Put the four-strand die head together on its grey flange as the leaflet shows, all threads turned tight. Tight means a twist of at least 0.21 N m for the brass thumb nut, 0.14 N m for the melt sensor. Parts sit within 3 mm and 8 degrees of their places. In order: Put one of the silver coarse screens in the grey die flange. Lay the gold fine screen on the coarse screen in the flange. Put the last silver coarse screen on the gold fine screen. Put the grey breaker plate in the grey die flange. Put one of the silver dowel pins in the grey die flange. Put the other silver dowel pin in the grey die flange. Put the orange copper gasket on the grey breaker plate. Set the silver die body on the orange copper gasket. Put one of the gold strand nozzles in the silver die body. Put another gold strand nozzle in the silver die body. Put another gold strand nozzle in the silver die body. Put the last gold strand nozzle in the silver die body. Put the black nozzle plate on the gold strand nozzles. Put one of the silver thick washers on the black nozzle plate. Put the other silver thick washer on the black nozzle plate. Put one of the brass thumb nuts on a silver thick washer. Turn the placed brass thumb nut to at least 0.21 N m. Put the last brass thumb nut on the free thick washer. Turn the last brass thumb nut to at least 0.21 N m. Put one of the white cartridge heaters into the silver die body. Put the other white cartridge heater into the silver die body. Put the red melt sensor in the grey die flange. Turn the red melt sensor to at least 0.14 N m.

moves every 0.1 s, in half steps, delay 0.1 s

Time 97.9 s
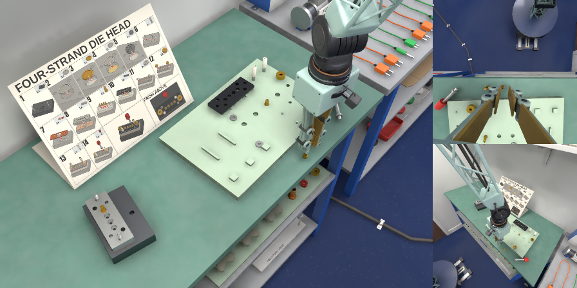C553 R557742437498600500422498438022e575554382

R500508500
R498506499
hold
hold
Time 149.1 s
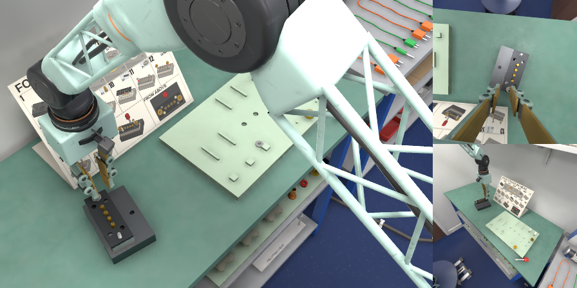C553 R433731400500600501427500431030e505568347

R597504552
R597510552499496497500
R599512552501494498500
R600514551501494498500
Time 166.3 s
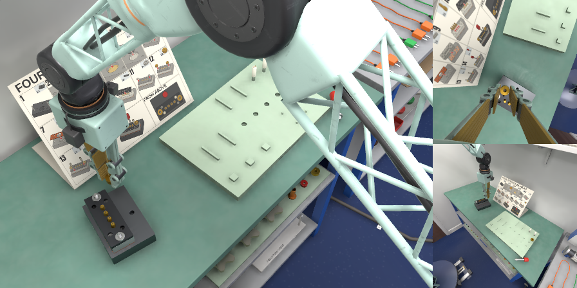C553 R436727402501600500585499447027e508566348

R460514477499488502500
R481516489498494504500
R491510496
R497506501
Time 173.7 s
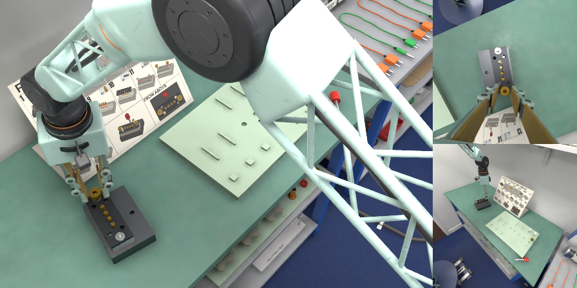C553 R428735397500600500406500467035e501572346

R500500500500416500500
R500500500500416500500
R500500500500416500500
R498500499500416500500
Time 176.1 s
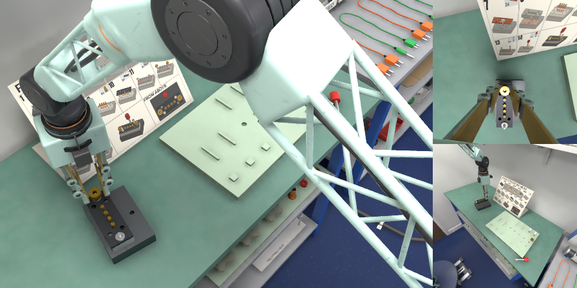C553 R428735397500600500590500543035e501572346

R500500500
hold
hold
hold
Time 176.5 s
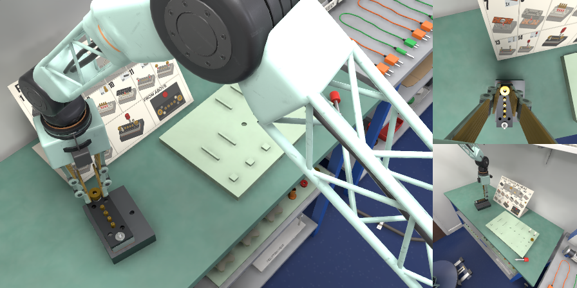C553 R428735397500600500590500543027e501572346

hold
R500500500500522500500
R500500500500554500500
R500500500500578500500
R500500500499584502500
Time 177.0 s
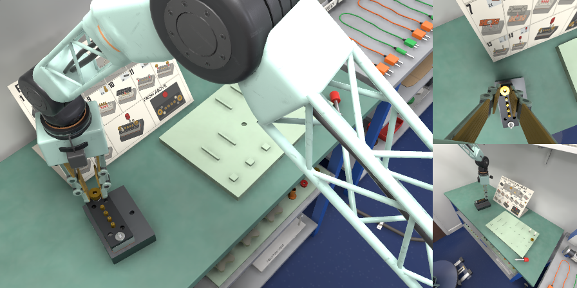C553 R428735397500600500598499520027e500573346

R500500500499584502500
R500500500500584500500
R500500500500584500500
R500500500502584501500
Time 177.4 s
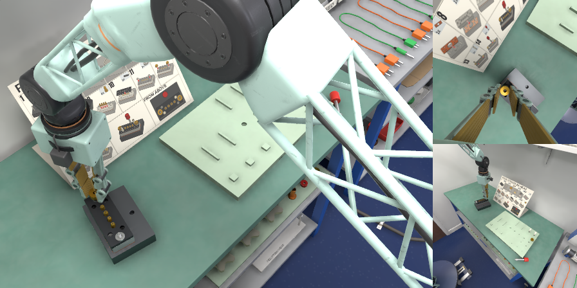C553 R428735397500600500592500460027e501573347

R500500500500584500500
R500500500500584500500
R500500500500584500500
R500500500500584500500
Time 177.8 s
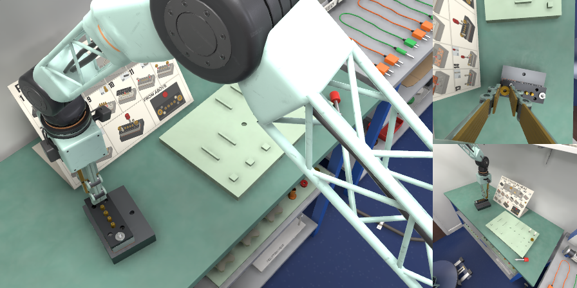C553 R428735397500600500552500415027e501573346

R500500500500582500500
R500500500500584500500
R500500500500584500500
R500500500500584500500
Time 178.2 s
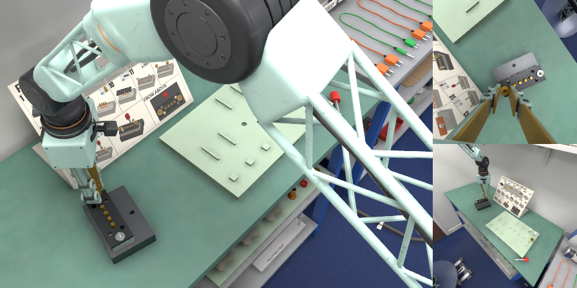C553 R428735397500600500494500400027e500573346

R501500498502582501500
R501500498500584500500
R501500498500584500500
R500500500500584500500
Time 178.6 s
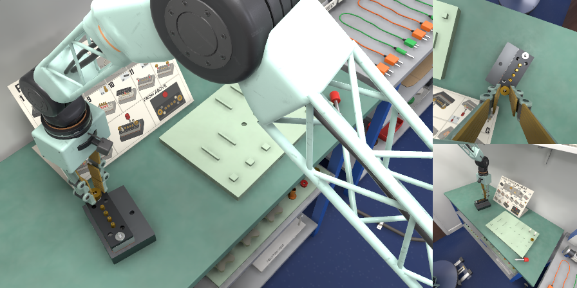C553 R428735398500600501438500421027e501572346

R501500498500584500500
R500500500499584502500
R501500498499584502500
R501500498500584500500
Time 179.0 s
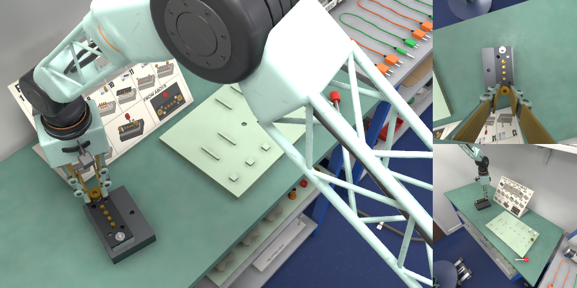C553 R428735398500600501404500470027e501572346

R501500498500584500500
R500500500497582501500
R500500500499582502500
R500500500499584502500
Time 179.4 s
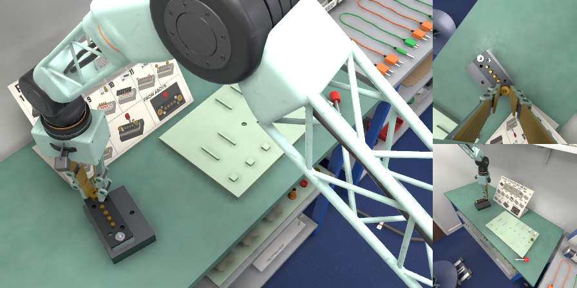C553 R428735398500600500405500530027e500573346

R501500498502584501500
R500500500500584500500
R501498498500584500500
R500498500499584502500
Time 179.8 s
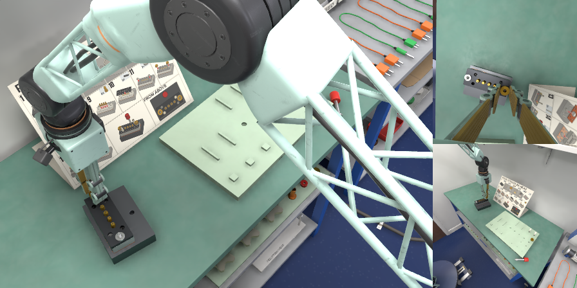C553 R428735398501600500439500579027e500573346

R500498500499584502500
R500498500500584500500
R500498500500584500500
R500498500500584500500
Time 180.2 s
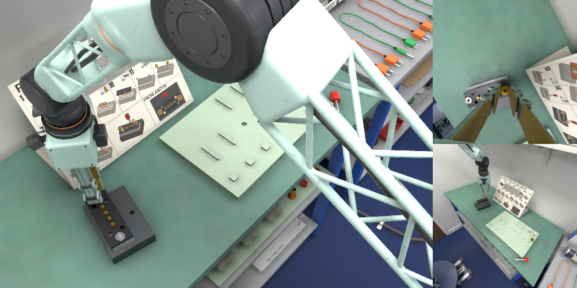C553 R428735397500600500495500600027e501572346

R500498500500574500500
R500498500500544500500
hold
hold
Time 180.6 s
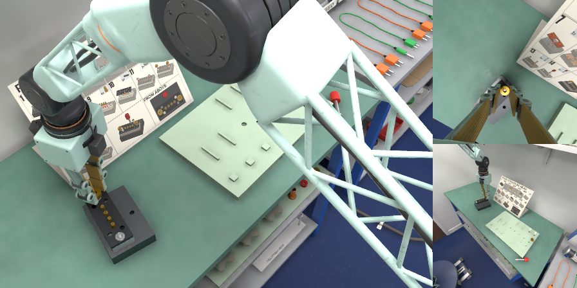C553 R428735397500600500536500593027e500573346

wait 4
R500496500
hold
hold
R500496500500500500510
R500496500500500500508
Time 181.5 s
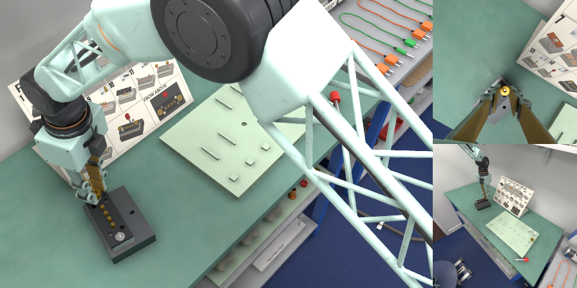C553 R428735397500600500536500593027e501573346

hold
hold
R500502500500490500500
R500502500500460500500
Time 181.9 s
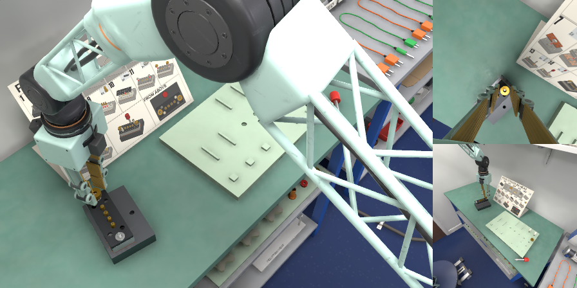C553 R428735398500600500536500593035e501572346

R500502500500430500500
R500500500500418500500
R500500500500416500500
R500500500500416500500
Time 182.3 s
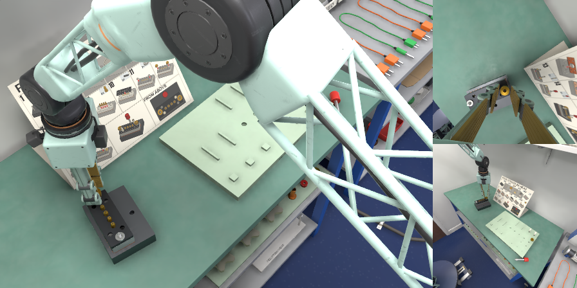C553 R428735398500600500488500599035e501572346

R500500500500416500500
R500500500500416500500
R500500500500416500500
R500500500500416500500
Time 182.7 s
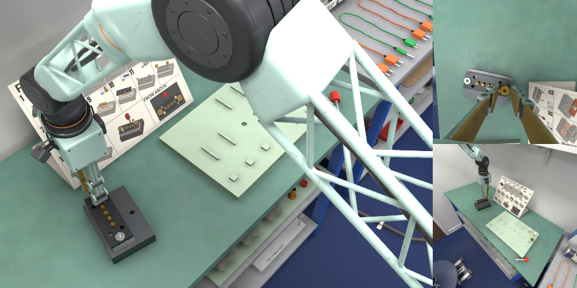C553 R428735398500600500433500575035e501572346

R501500498500416500500
R500500500500418500500
R500500500501416498500
R500500500501416498500
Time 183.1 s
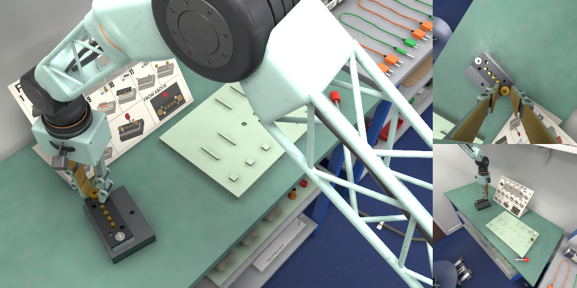C553 R428735397500600500403500524035e501572346

R500500500500416500500
R500500500500416500500
R502500501500418500500
R500500500500416500500
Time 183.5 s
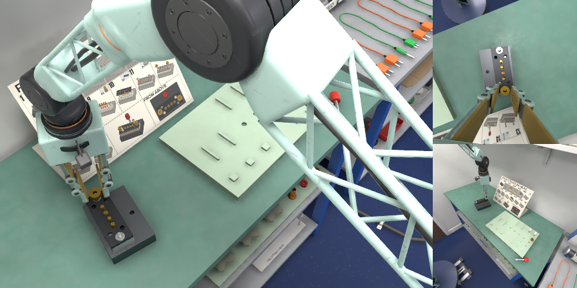C553 R428735397500600500407500464035e501572346

R500500500500416500500
R500500500500416500500
R500500500500416500500
R500500500500416500500
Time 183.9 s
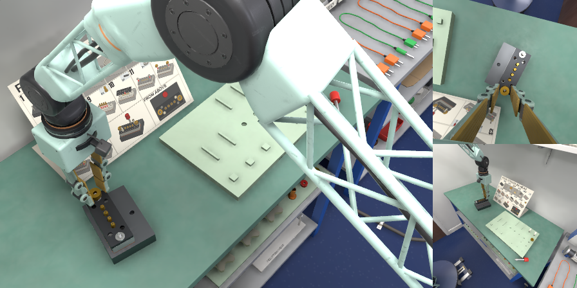C553 R428735397500600500444500417035e501572346

R500500500501418498500
R500500500501418498500
R500500500500416500500
R500500500500416500500
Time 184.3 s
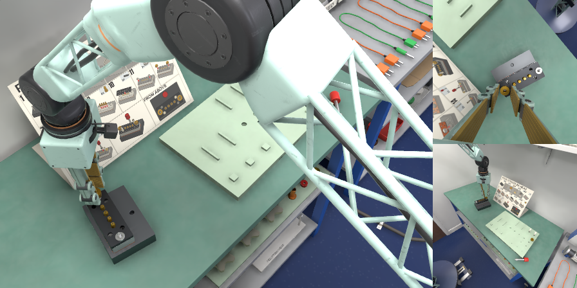C553 R428735397500600500501500400035e501572346

R500500500500416500500
R500500500500416500500
R500500500500416500500
R500498500500416500500
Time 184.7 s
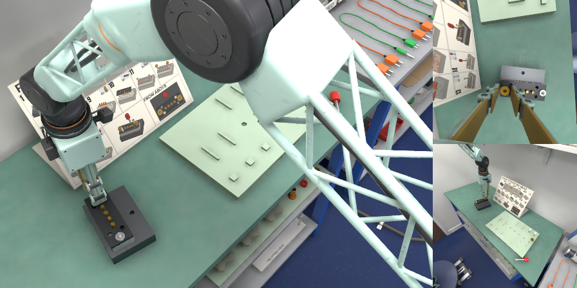C553 R428735398500600500558500419035e501572346

R500500500500416500500
R500502500500418500500
R500500500500418500500
R500500500500416500500
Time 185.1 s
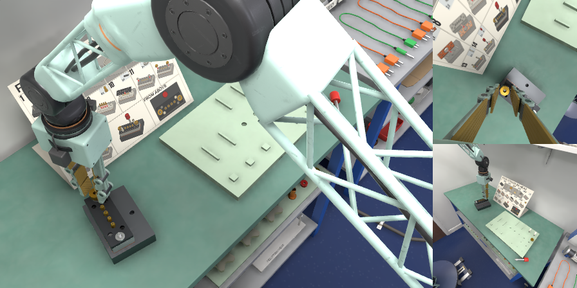C553 R428735397500600500594500466035e501572346

R500500500500416500500
R500500500500416500500
R500500500500418500500
R500500500500444500500
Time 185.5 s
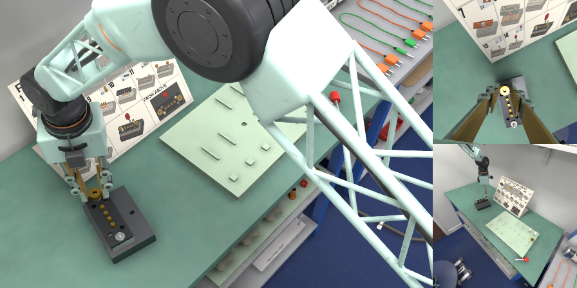C553 R428735397500600500596500526035e501572346

R500500500500476500500
hold
R500500500500502500465
hold
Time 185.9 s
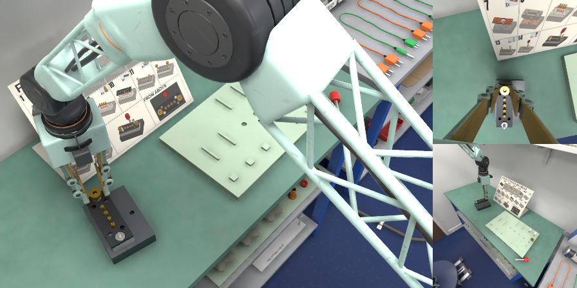C553 R428735397500600500590500543035e501572346

hold
hold
hold
hold
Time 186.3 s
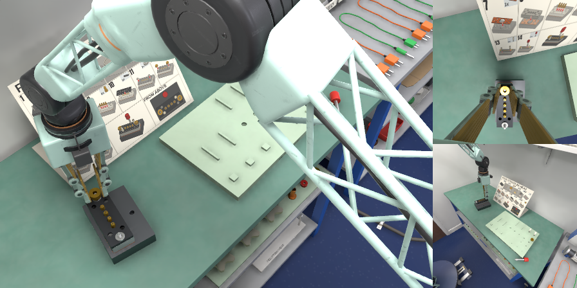C553 R428735397500600500590500543027e501572346

R500500500500502500500
R500500500500526500500
R500500500500560500500
R500500500500580500500
R500500500500584500500
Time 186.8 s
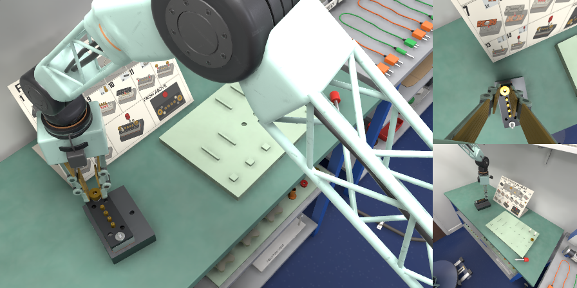C553 R428735397500600500599500516027e501572346

R500500500500582500500
R500500500500584500500
R500500500500584500500
R500500500500584500500
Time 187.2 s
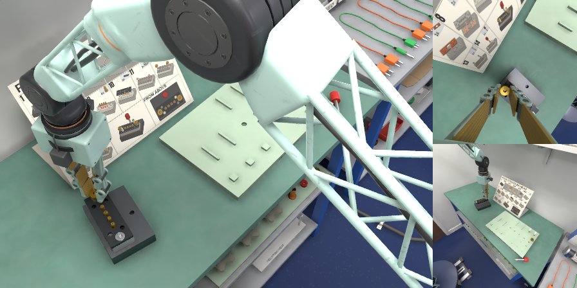C553 R428735397500600500591500457027e501572346

R500500500500584500500
R500500500500584500500
R500500500500584500500
R500500500500584500500
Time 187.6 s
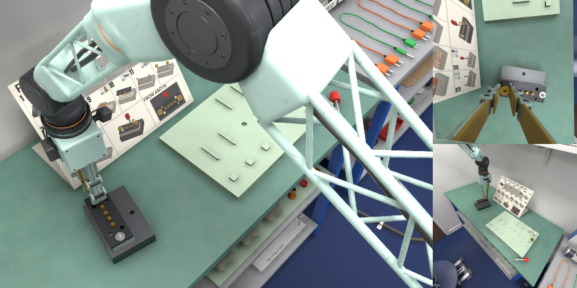C553 R428735397500600500550500413027e501573346

R500500500500584500500
R500500500500584500500
R500500500500584500500
R500500500500584500500
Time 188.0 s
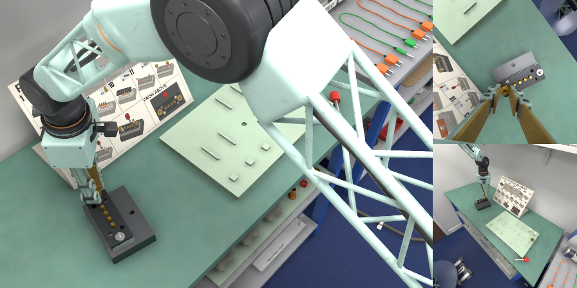C553 R428735397500600500491500400027e501573346

R500500500500582500500
R500500500500584500500
R500500500502584501500
R500500500500584500500
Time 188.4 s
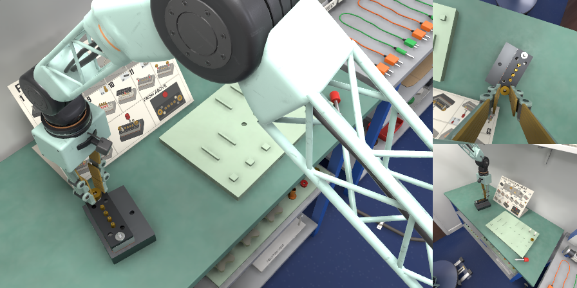C553 R428735397500600500436500423027e501573347

R500500500500582500500
R500500500500584500500
R500500500500584500500
R500500500500584500500
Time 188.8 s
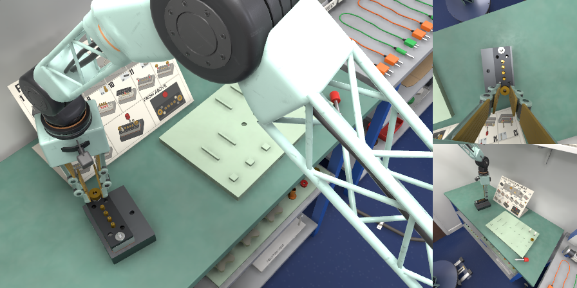C553 R428735397500600501404500473027e501573346

R500500500500584500500
R500500500500584500500
R500500500500584500500
R500500500499584502500
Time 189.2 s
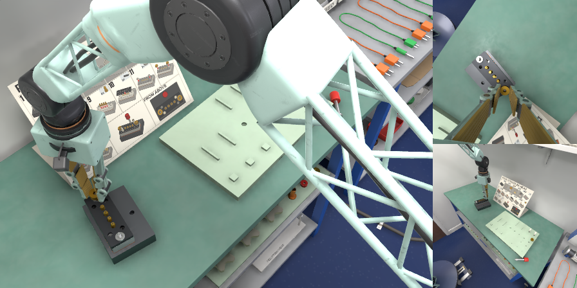C553 R428735397501600500406501533027e500573346

R500500500502584501500
R500500500500584500500
R500500500500584500500
R500500500499584502500
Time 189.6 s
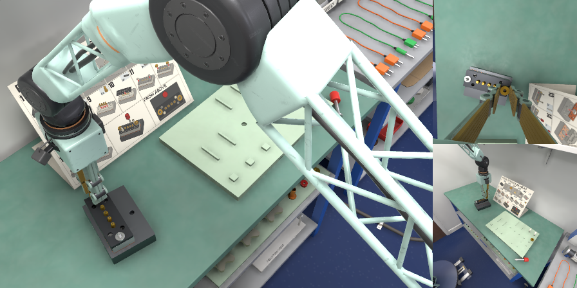C553 R428735397501600500441500581027e500573346

R500500500499582502500
R500500500500584500500
R500500500500584500500
R500500500500584500500
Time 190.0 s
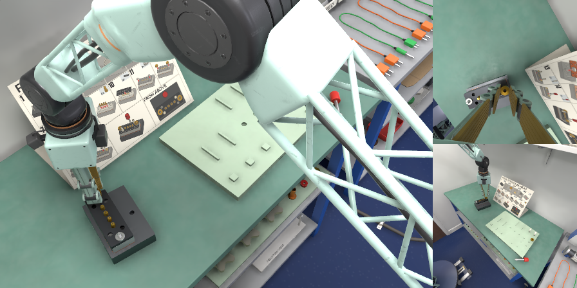C553 R428735397500600500498500600027e501573347

R500500500502568501500
R500500500500536500500
hold
hold
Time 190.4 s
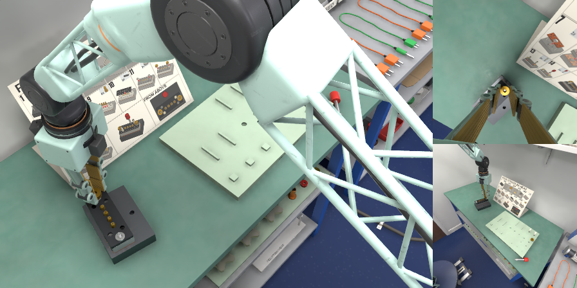C553 R428735397500600500536500593027e501573347

R500500500500500500500
hold
R500500500500500500510
R500500500500500500508
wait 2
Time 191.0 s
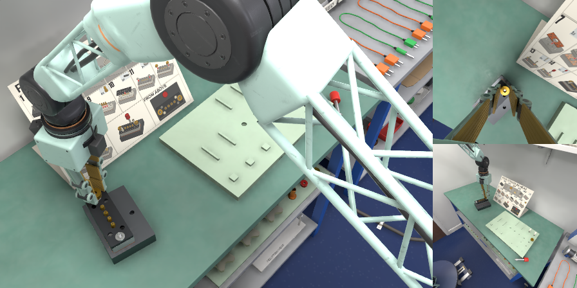C553 R428735397500600500536500593030e501573347

R500500500500484500500
R500500500500452500500
R500500500500428500500
R500498500500418500500
